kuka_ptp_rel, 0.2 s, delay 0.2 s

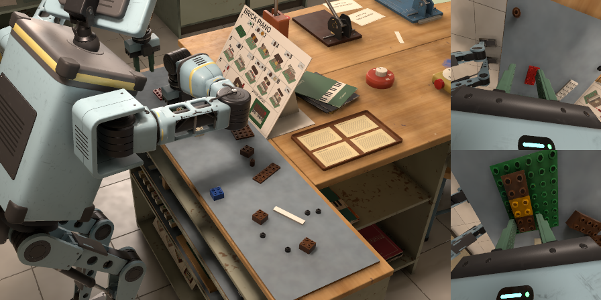R joints 113 11 -91 103 82 -90 8, 425 19 836, 0 -1 -100, 99 -12 1, 40. L joints 125 59 -94 123 92 -89 -32, 431 258 895, 0 0 -100, 99 -12 0, 40. Torso joints 361. Base. Camera -414 -1357 1993, 46 62 -63, 80 -60 0

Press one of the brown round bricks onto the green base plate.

R: PTP_REL {A1 0.69, A2 0.08, A3 0.77, A4 0.34, A5 0.91, A6 -0.78, A7 0.16}
R: GRIP(40.4)
